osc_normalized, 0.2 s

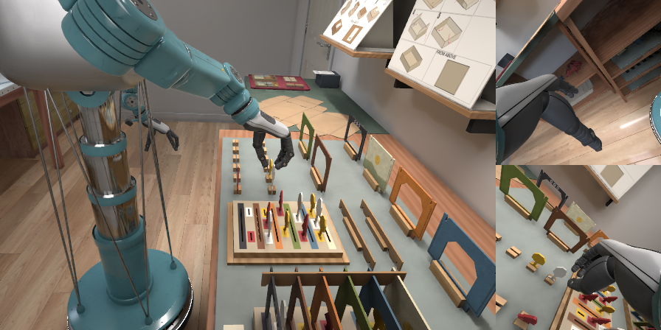R 429 -276 954, 7 0 -100, 98 -17 7, 14, tips 15 32 124, 21 62 125, 4 61 125. L 145 310 718, -1 0 -100, -100 0 1, 96, tips 15 12 123, 21 -106 124, 4 -106 125. Base. Camera 211 -911 1317, 21 85 -49, 98 -21 5

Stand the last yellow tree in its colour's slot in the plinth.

[0.083, 0.257, -0.010, -0.009, 0.006, 0.013, 0.70, 0.000, 0.000, 0.000, 0.000, 0.000, 0.000, 0.000, 0.000, 0.000, 0.000, 0.000, 0.000, 0.000, 0.000, 0.000, -1.00, 0.000, 0.000, 0.000, 0.000, 0.000, 0.000, 0.000, 0.000, 0.000, 0.000, 0.000, 0.000]
